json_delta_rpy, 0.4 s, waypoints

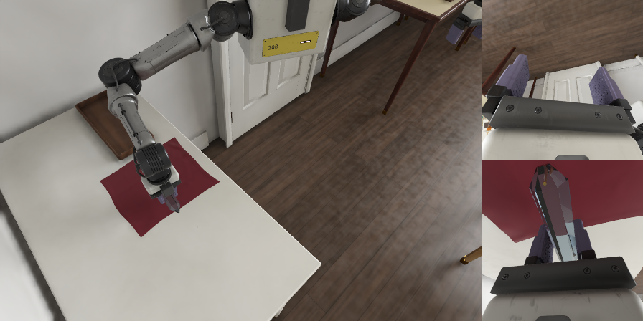R 461 -527 59, 0 0 -100, -35 94 0, 33. L 288 534 313, 0 0 -100, 0 -100 0, 94. Base. Camera 980 -432 860, -58 16 -80, 27 96 0

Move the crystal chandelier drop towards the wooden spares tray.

{"right": {"position": {"x": -66.3, "y": -50.2, "z": -16.0}, "rotation": {"roll": 0.0, "pitch": -0.1, "yaw": 4.0}, "grip": 0.00}, "left": {"position": {"x": 0.0, "y": -0.3, "z": -0.1}}, "base": {"forward": -0.1, "left": 0.0, "turn_left": 0.0}}
